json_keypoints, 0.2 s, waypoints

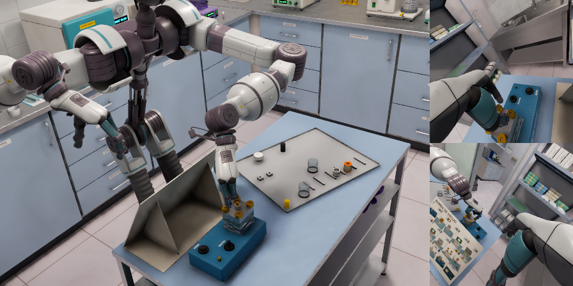R 447 -499 465, -1 1 -100, 94 35 0, 119, tips 21 -14 152, 30 130 154, 6 130 155. L 634 -220 192, 2 -2 -100, -78 62 -3, 15, tips 22 -33 153, 23 -83 154, 9 -54 93. Base. Camera 1390 -997 1075, -60 60 -53, 74 67 -8
{"right": {"points": [447.8, -499.7, 584.8, 382.0, -523.0, 465.0, 512.2, -474.4, 464.7], "thumb": [21.3, -13.6, 151.9], "index": [29.9, 129.6, 153.6], "middle": [5.8, 130.3, 154.5]}, "left": {"points": [631.3, -217.5, 311.8, 620.2, -208.9, 191.3, 648.0, -231.0, 192.4], "thumb": [21.8, -32.9, 152.8], "index": [22.9, -83.3, 154.4], "middle": [8.9, -54.2, 92.6]}, "base": [0.0, 0.0, 0.000]}

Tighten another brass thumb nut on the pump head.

{"right": {"points": [448.5, -499.6, 584.7, 381.9, -522.6, 465.3, 512.5, -475.2, 464.1], "thumb": [21.2, -13.5, 151.9], "index": [30.0, 129.5, 153.6], "middle": [5.7, 130.2, 154.5]}, "left": {"points": [622.9, -219.5, 304.3, 610.7, -214.0, 183.8, 642.6, -227.4, 185.0], "thumb": [22.2, -33.1, 152.8], "index": [22.7, -82.6, 154.3], "middle": [8.9, -54.1, 92.4]}}
